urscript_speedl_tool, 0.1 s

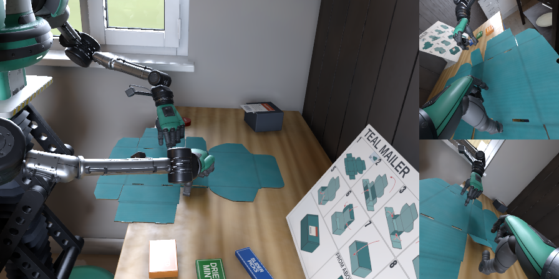R -17 521 844, 8 92 38, 22 -39 90, 28, tips 17 17 107, 16 77 107, 6 43 74, -10 40 66, -22 39 60. L -111 556 1089, 0 100 0, -42 0 91, 58, tips 15 3 124, 15 -96 126, 6 -44 74, -10 -40 66, -22 -39 60. Base. Camera 1419, 2 43 90, 100 -5 0

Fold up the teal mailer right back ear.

speedl(in_tool([0.003, -0.019, 0.096, -0.60, 0.04, -0.06]), a=5) # right
rq_move(181) # right
set_thumb([0.000, 0.000, 0.000]) # right
set_index([0.000, 0.000, 0.000]) # right
set_middle([0.000, 0.000, 0.000]) # right
set_ring([0.000, 0.000, 0.000]) # right
set_little([0.000, 0.000, 0.000]) # right
speedl(in_tool([-0.004, -0.003, 0.038, -0.02, -0.03, 0.00]), a=5) # left
rq_move(101) # left
set_thumb([0.000, 0.000, 0.000]) # left
set_index([0.000, 0.000, 0.000]) # left
set_middle([0.000, 0.000, 0.000]) # left
set_ring([0.000, 0.000, 0.000]) # left
set_little([0.000, 0.000, 0.000]) # left
set_base([0.000, 0.000, 0.00])
